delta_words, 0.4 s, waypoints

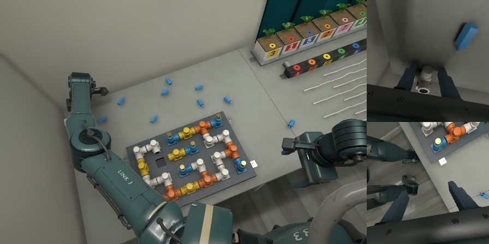R 248 633 161, -21 98 -1, -8 -1 100, 80. L -444 781 404, -39 91 -15, 37 0 -93, 42. Base. Camera 798, -6 90 44, 100 6 0

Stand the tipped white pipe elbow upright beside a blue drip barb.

L right 0 close 25 B500500500
